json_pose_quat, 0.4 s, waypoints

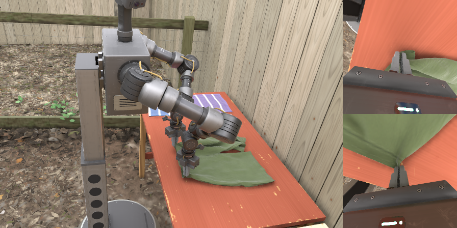R 337 -183 49, 3 0 -100, 61 -79 2, 3. L 334 67 48, 3 0 -100, 94 35 3, 5. Base. Camera -55 -1252 1085, 22 82 -52, 97 -22 7
{"right": {"position": [0.337, -0.183, 0.049], "rotation": [0.005, 0.947, 0.322, 0.014], "gripper": 0.003}, "left": {"position": [0.334, 0.067, 0.048], "rotation": [0.011, 0.570, 0.821, 0.008], "gripper": 0.005}, "base": [0.000, 0.000, 0.000]}

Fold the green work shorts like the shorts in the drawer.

{"right": {"position": [0.301, -0.184, 0.034], "rotation": [0.002, 0.947, 0.322, 0.002]}, "left": {"position": [0.298, 0.066, 0.033], "rotation": [0.000, 0.570, 0.821, 0.002], "gripper": 0.007}}
